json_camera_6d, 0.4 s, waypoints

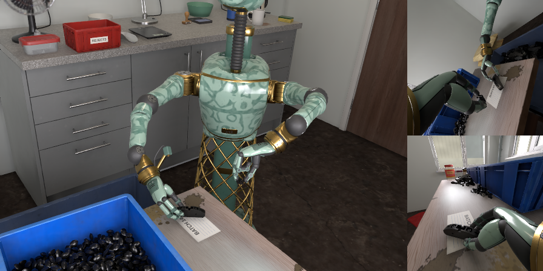R -66 207 1093, 70 65 31, -5 47 -88, 23, tips 13 22 105, 18 58 105, 4 57 106. L 103 114 1054, -28 94 21, 93 20 32, 7, tips 14 -25 105, 13 -54 105, 5 -37 56. Camera 1474, 6 -88 -47
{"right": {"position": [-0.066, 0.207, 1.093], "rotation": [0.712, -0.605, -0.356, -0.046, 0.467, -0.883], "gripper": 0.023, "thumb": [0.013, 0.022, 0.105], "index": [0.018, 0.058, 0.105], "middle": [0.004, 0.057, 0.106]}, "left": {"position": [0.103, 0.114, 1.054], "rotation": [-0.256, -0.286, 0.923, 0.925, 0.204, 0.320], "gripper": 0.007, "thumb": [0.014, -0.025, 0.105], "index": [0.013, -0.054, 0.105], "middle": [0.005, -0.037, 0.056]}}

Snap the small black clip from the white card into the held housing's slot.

{"right": {"position": [-0.064, 0.208, 1.094], "rotation": [0.712, -0.605, -0.356, -0.045, 0.467, -0.883], "gripper": 0.000, "thumb": [0.013, 0.031, 0.105], "index": [0.018, 0.049, 0.105], "middle": [0.004, 0.047, 0.106]}, "left": {"position": [0.103, 0.114, 1.054], "rotation": [-0.256, -0.286, 0.923, 0.925, 0.205, 0.320], "gripper": 0.000, "thumb": [0.015, -0.030, 0.104], "index": [0.014, -0.049, 0.104], "middle": [0.005, -0.037, 0.055]}}
